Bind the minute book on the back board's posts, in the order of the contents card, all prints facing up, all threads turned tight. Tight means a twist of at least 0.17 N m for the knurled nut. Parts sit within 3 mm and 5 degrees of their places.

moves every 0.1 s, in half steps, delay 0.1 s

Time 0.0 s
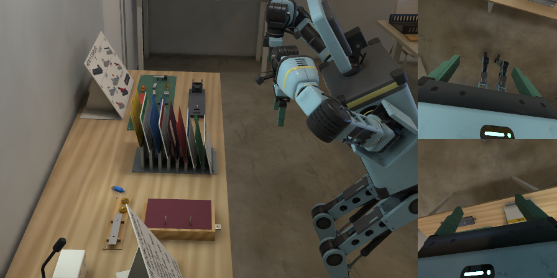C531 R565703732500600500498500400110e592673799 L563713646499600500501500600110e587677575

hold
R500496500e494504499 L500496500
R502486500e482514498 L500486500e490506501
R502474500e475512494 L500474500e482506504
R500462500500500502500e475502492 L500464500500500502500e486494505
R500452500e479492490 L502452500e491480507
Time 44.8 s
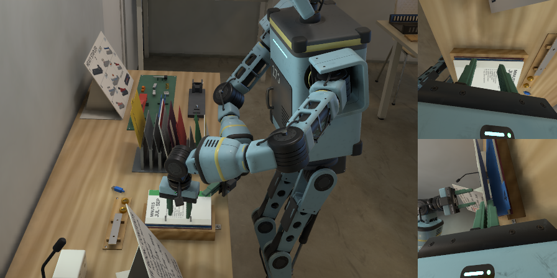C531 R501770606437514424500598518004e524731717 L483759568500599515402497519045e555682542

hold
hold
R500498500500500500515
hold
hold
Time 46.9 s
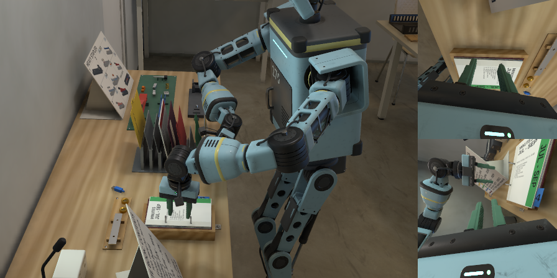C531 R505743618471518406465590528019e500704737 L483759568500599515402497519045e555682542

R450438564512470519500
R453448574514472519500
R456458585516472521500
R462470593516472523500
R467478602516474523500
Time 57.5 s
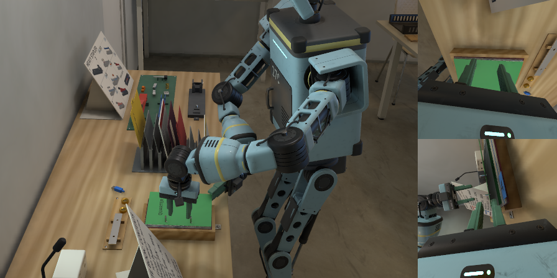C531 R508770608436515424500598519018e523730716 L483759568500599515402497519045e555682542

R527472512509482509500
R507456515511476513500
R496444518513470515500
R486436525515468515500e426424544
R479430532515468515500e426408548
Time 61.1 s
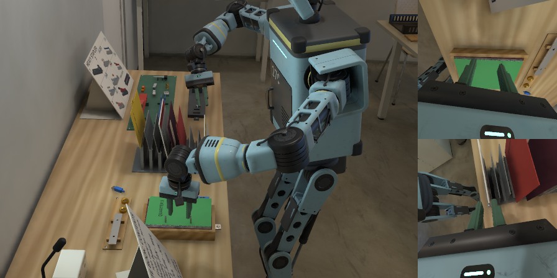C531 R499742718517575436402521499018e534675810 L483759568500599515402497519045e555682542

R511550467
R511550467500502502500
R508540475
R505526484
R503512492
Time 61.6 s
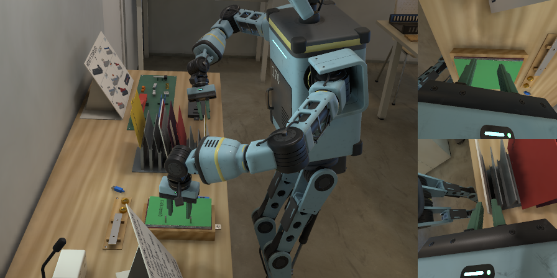C531 R502754710516575436402521499018e528681806 L483759568500599515402497519045e555682542

hold
hold
R500500502500500500482
hold
hold
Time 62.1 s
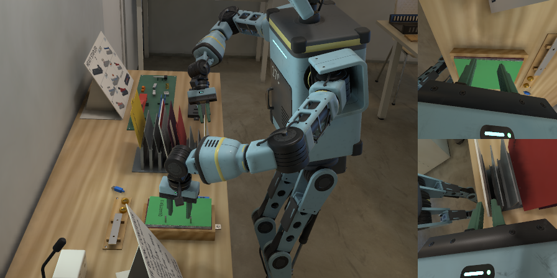C531 R502755709516575436402520500017e527681805 L483759568500599515402497519045e555682542

hold
R500496500
R496478498
R495458493
R494438477e490476495
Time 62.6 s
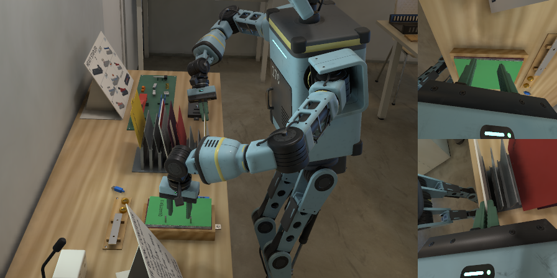C531 R502752709516575436402520500004e528681805 L483759568500599515402497519045e555682542

R495428461498500498500e479474488
R496428455499504494500e477478484
R500434456497508490500e479482484
R504440456493512487500
R508450457492516481500
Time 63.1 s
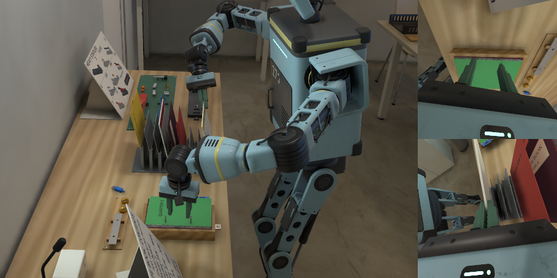C531 R501734699517574434403526504004e523674803 L483759568500599515402497519045e555682542

R508454459492520477500
R508460459490522475500
R508468459486522473500
R509478461486522473500
R509484461486522475500
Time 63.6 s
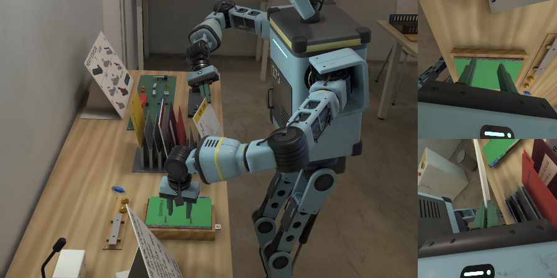C531 R503723687519563425414548518004e519673799 L483759568500599515402497519045e555682542

R510488459484522475500
R508496457482522474500
R506502456484522475500
R506506456484520475500
R506512454484520477500e482524476
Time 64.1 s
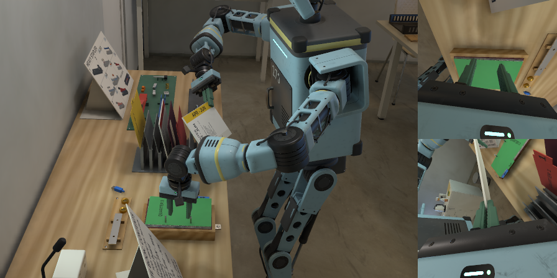C531 R505722676516549414431568526004e516678796 L483759568500599515402497519045e555682542

R504518450484520479500e478526472
R505522448484520479500e477534466
R505528444484518480500
R505532440483518482500
R504538434485520483500
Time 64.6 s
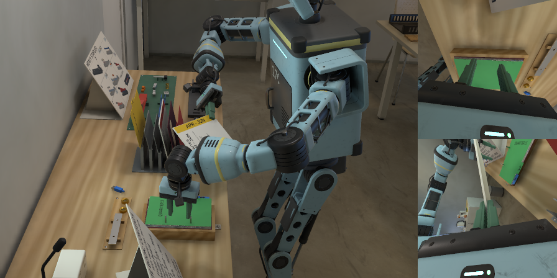C531 R506727662507532406453584525004e510686787 L483759568500599515402497519045e555682542

R502544428485520485500
R503550420485522487500
R502554414487524487500
R501552416489524487500
R501550422489526489500
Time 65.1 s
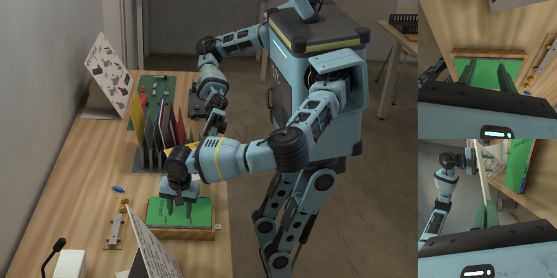C531 R506741639489519402472594521004e505702767 L483759568500599515402497519045e555682542

R500544430489528489500
R497540438489530489500
R495538443489532491500
R493536447491534491500
R490532453491536491500
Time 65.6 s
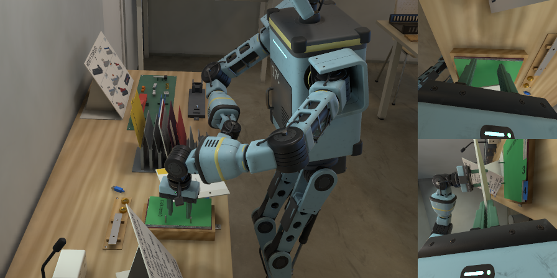C531 R506753621464511407488598517004e512722746 L483759568500599515402497519045e555682542

R488528459493536491500
R487526465493536491500e548538434
R485524471495532493500
R486520475496520496500
R488518479
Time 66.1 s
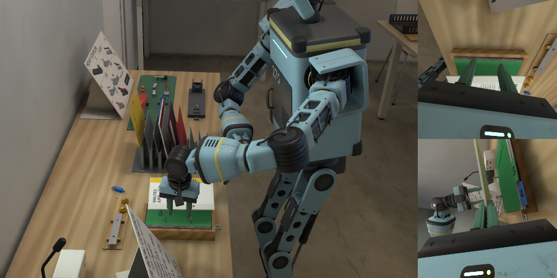C531 R502761611437510423500599512004e525734728 L483759568500599515402497519045e555682542

R491510487
hold
R500498500500500502500
hold
R502502498
R503506494500500502500
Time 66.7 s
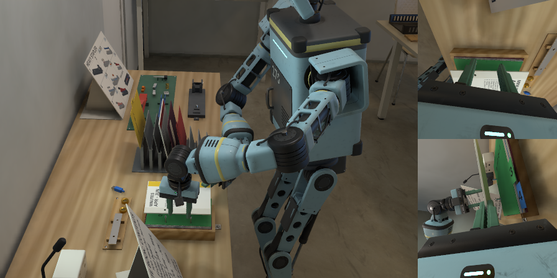C531 R501763609436510424500599512004e527735724 L483759568500599515402497519045e555682542

R503510488
R503512490500500502500
R503510494
R500512498
R500514500
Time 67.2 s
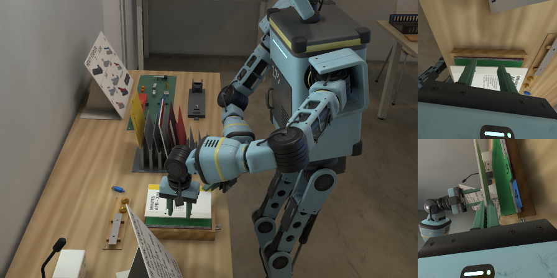C531 R501765607436509424499599512004e528736721 L483759568500599515402497519045e555682542

R500514502502500500500
R500512500506500501500
R500510500510500501500
R500508498510500501500
R500506500
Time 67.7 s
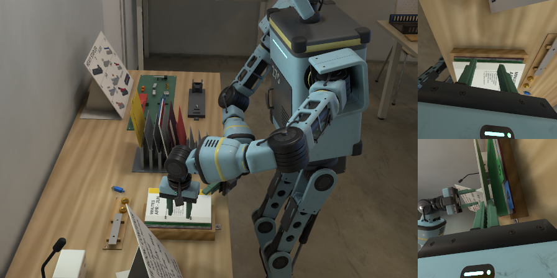C531 R501769607436513424499599517004e529736720 L483759568500599515402497519045e555682542

R500502500
hold
hold
R500498500500500500515
hold
hold
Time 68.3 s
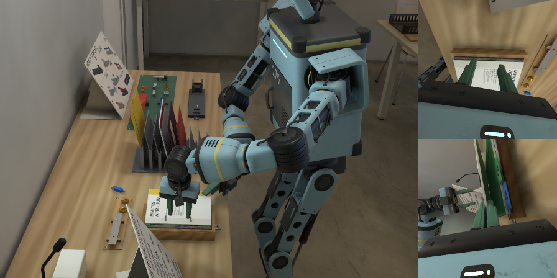C531 R501770607436514424499598519004e529736720 L483759568500599515402497519045e555682542

hold
R510500501
R526500502
R546500506e512508505
R561498511e517512508
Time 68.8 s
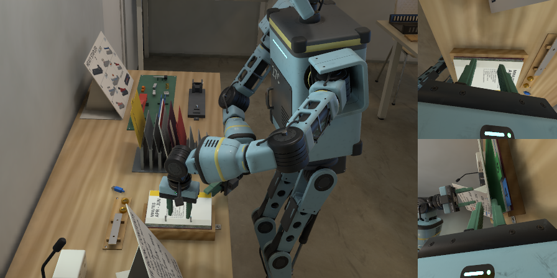C531 R504770607436514424499598519019e530737721 L483759568500599515402497519045e555682542

R553486519502496502500e504508522
R528468527503486506500
R497446536507478511500
R476430544509472513500
R463422551511468515500e411424579
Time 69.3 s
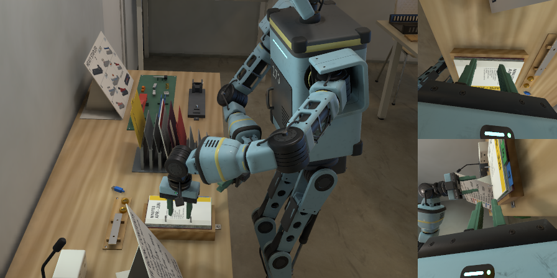C531 R514763613443514419493597522019e526736729 L483759568500599515402497519045e555682542

R455422550513466517500e411406577
R448424548513468517500e421398573
R443428549513468517500e434392570
R441430549513468517500e446390568
R438432549513468517500e462392563
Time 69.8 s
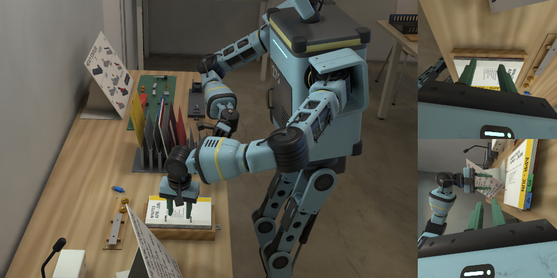C531 R501742627467518407471592528019e504711750 L483759568500599515402497519045e555682542

R436438549515470517500
R433440550516470520500
R433442552516472520500
R431444556516474520500
R431446558518474522500
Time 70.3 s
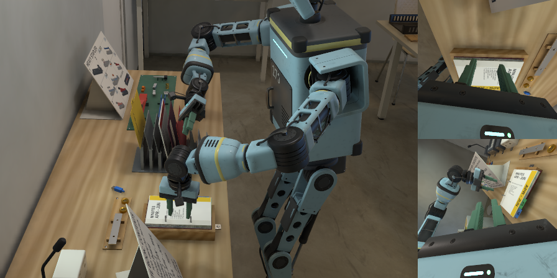C531 R484725641489527404449581528019e499685766 L483759568500599515402497519045e555682542

R432450560520474522500
R432454564518476520500
R434458568518476520500
R433462572520474520500
R435464575520474522500
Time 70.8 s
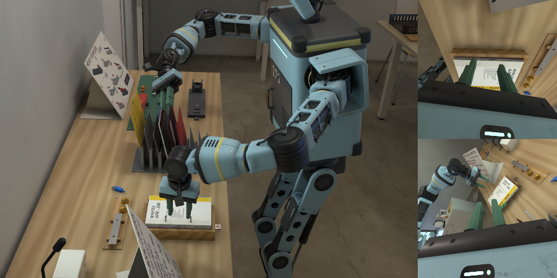C531 R465711658505543410428564526019e500674774 L483759568500599515402497519045e555682542

R437472581518474522500
R438476585518474520500
R442484589518476520500
R444488591516476521500
R448498594516478520500e493480487
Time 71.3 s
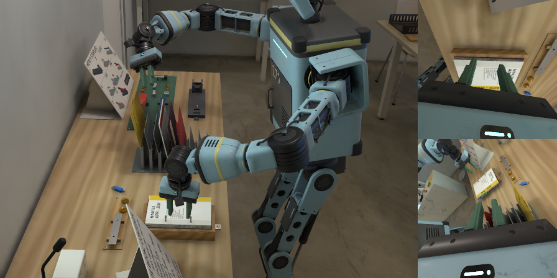C531 R448703681515559421411543516019e500668773 L483759568500599515402497519045e555682542

R451506596517480518500e495482488
R455514598515482517500
R459520599511484517500
R468530588509486513500
R478538566507490511500
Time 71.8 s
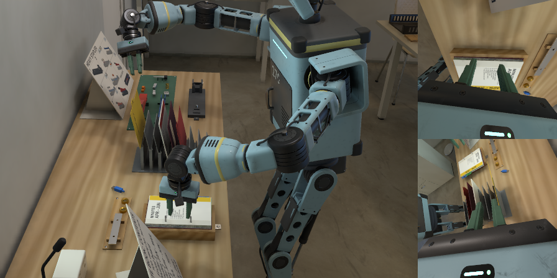C531 R435704709517571432403526503019e498666770 L483759568500599515402497519045e555682542

R489544537505494507500
R501548510504498502500
R507538495
R506520497
hold
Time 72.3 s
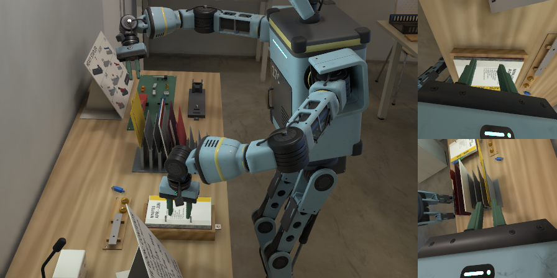C531 R432715717517575436402521499019e498670770 L483759568500599515402497519045e555682542

R500500500
hold
R503510492
R508528481
R511544471
